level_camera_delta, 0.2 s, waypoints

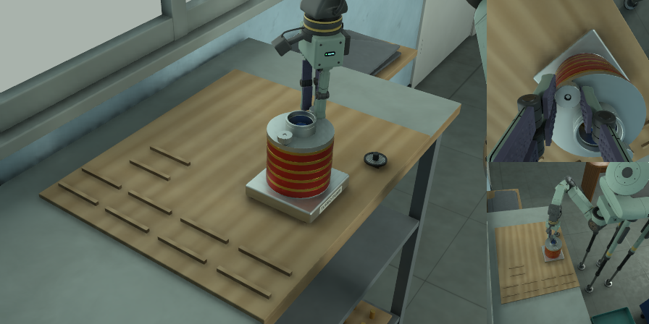R 129 603 1007, 0 100 -1, 25 -1 -97, 24. Base. Camera 780, 0 59 81, 100 1 0

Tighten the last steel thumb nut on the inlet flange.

R501500501500500500506 B500500500
